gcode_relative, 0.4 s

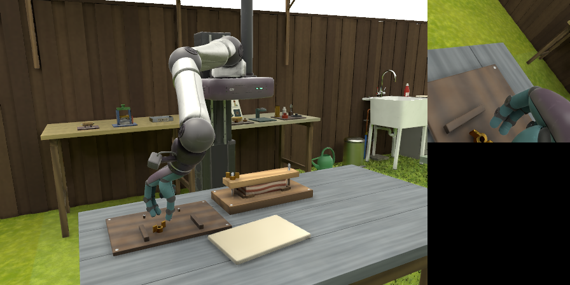R 501 -406 61, 0 1 -100, -88 -48 0, 30, tips 15 24 125, 23 70 125, 6 69 125, -10 40 66, -21 39 60. Base. Camera 1225 -573 397, -90 39 -21, 40 92 -2

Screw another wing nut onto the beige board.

G91 G1 X-0.1 Y0.1 Z-0.9
